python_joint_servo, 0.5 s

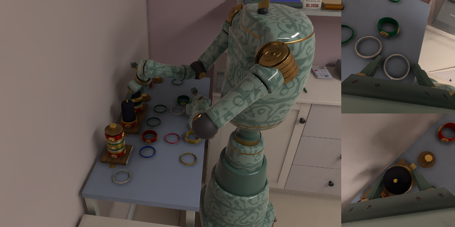R joints 36 -3 -26 82 28 -126 -72, 551 -161 102, 36 -35 -87, -69 -72 1, 73. L joints 58 18 -110 107 41 -34 -152, 247 -107 20, -2 -72 -69, -100 3 0, 85. Torso joints 446. Base. Camera 452 1112 896, -5 -81 -58, -100 7 0
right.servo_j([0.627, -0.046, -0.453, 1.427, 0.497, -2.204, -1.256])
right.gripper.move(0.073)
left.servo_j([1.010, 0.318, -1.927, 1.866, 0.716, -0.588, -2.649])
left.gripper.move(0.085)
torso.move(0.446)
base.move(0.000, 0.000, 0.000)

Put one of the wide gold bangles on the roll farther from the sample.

right.servo_j([0.618, -0.026, -0.479, 1.400, 0.486, -2.144, -1.258])
right.gripper.move(0.066)
left.servo_j([1.005, 0.314, -1.932, 1.852, 0.707, -0.576, -2.653])
